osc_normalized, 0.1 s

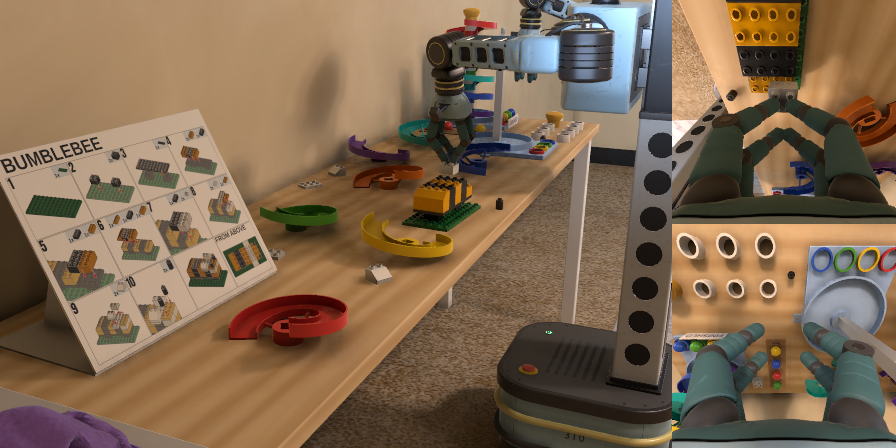R 308 -394 189, 2 1 -100, 0 100 1, 40, tips 18 -28 131, 19 28 131, -19 27 131, -19 -27 131. L 285 362 114, -2 -15 -99, 100 -7 -1, 5, tips 18 9 131, 19 -12 131, -19 -6 130, -19 6 130. Base. Camera -230 2006 492, 41 -86 -30, -90 -43 0

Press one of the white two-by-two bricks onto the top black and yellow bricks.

[0.000, 0.000, 0.000, 0.000, 0.000, 0.000, 0.30, 0.000, 0.000, 0.000, 0.000, 0.000, 0.000, 0.000, 0.000, 0.000, 0.000, 0.000, 0.000, 0.003, 0.001, -0.031, 0.000, 0.000, 0.000, 1.00, 0.000, 0.000, 0.000, 0.000, 0.000, 0.000, 0.000, 0.000, 0.000, 0.000, 0.000, 0.000, 0.000, 0.000, 0.000]
